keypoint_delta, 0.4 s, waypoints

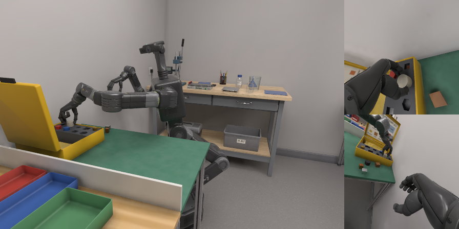R -432 325 1644, -14 96 -23, -72 -26 -64, 48, tips 15 15 124, 21 78 125, 4 79 125, -13 79 121, -27 81 109. L -604 425 1229, 0 100 0, 99 0 10, 34, tips 15 -22 125, 24 -71 125, 7 -71 125, -10 -43 56, -22 -42 51. Base. Camera 1307, 1 29 96, 100 -2 0

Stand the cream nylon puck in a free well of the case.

R500500500503501503497499497t500500500i500500500m500500500r500499500l500499501 L500506500485500498514500501t501488498i499505499m500506498r500500500l501501501 B500500500
